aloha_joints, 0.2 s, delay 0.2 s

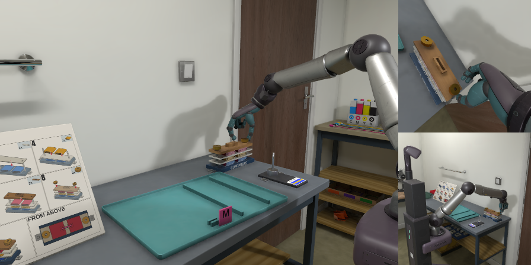R joints 39 44 30 67 11 49 -56, 673 -143 87, 0 0 -100, 87 50 0, 40, tips 15 20 125, 23 75 126, 6 75 125, -10 40 66, -21 39 59. Torso joints 408. Base. Camera -50 785 355, 70 -68 -21, -70 -72 0
[0.673, 0.767, 0.515, 1.163, 0.185, 0.859, -0.978, 0.41, 0.015, 0.020, 0.125, 0.023, 0.075, 0.126, 0.006, 0.075, 0.125, -0.010, 0.040, 0.066, -0.021, 0.039, 0.059, 0.408, 0.000, 0.000, 0.000]

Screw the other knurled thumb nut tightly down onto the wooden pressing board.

[0.732, 0.710, 0.566, 1.284, 0.182, 0.806, -0.985, 0.41, 0.015, 0.020, 0.125, 0.023, 0.075, 0.126, 0.006, 0.075, 0.125, -0.010, 0.041, 0.065, -0.021, 0.040, 0.058, 0.408, 0.000, 0.000, 0.000]
